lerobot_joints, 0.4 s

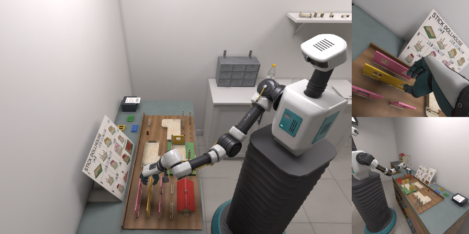R joints 39 -5 58 -30 -65 42, 650 -254 137, 5 -4 -100, 82 -57 6, 24, tips 15 27 125, 21 67 125, 4 66 125, -12 67 122, -28 69 109. Torso joints 457. Base. Camera 867 393 1119, -38 -67 -63, -87 49 0
{"j1.pos": 39.3, "j2.pos": -4.5, "j3.pos": 57.5, "j4.pos": -29.8, "j5.pos": -65.3, "j6.pos": 41.7, "grip.pos": 25, "thumb_x.pos": 14.9, "thumb_y.pos": 27.3, "thumb_z.pos": 124.5, "index_x.pos": 21.1, "index_y.pos": 66.6, "index_z.pos": 125.5, "middle_x.pos": 3.7, "middle_y.pos": 66.4, "middle_z.pos": 125.3, "ring_x.pos": -12.5, "ring_y.pos": 67.1, "ring_z.pos": 121.6, "little_x.pos": -28.0, "little_y.pos": 69.0, "little_z.pos": 109.5, "t1.pos": 457.4, "forward.pos": 0.0, "left.pos": 0.0, "turn_left.pos": 0.0}

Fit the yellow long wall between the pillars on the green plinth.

{"j1.pos": 41.4, "j2.pos": -6.1, "j3.pos": 51.5, "j4.pos": -29.7, "j5.pos": -59.7, "j6.pos": 40.1, "grip.pos": 25, "thumb_x.pos": 14.7, "thumb_y.pos": 26.9, "thumb_z.pos": 123.9, "index_x.pos": 21.0, "index_y.pos": 66.0, "index_z.pos": 124.9, "middle_x.pos": 3.7, "middle_y.pos": 67.0, "middle_z.pos": 124.6, "ring_x.pos": -12.5, "ring_y.pos": 67.1, "ring_z.pos": 121.6, "little_x.pos": -28.0, "little_y.pos": 68.8, "little_z.pos": 109.4, "t1.pos": 457.4, "forward.pos": 0.0, "left.pos": 0.2, "turn_left.pos": 0.0}
